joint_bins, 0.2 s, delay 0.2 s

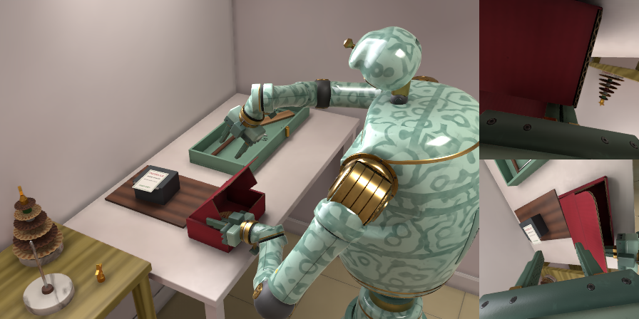R joints 80 16 -69 103 92 -126 36, 524 -26 286, 51 3 -86, -85 13 -51, 56. L joints 30 26 -71 97 -35 -73 115, 527 101 97, 99 -4 -10, 4 100 3, 2. Torso joints 368. Base. Camera -167 1039 1048, 45 -72 -54, -86 -51 -4

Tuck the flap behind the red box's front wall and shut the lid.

127 126 127 126 127 128 127 131 128 128 128 128 128 128 128 7 128 128 128 128
